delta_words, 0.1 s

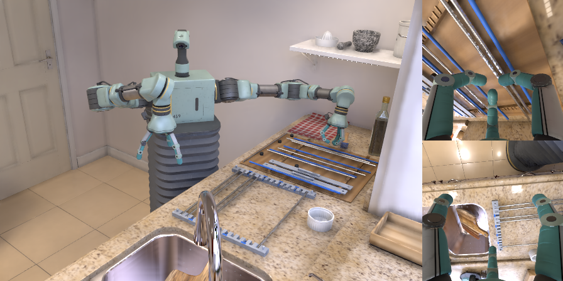R -152 637 1263, 0 100 0, 95 0 31, 142, tips 0 -82 147, 71 41 147, -71 41 147. L 595 815 1748, -18 96 -21, 62 28 73, 23, tips 0 20 132, 17 -10 132, -17 -10 133. Base. Camera 1128, 1 42 91, 100 -2 0

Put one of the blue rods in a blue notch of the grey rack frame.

R right 0 L right 20 down 29 away 17 ccw 4 close 1t500500500i500500500m500500500 B500500500
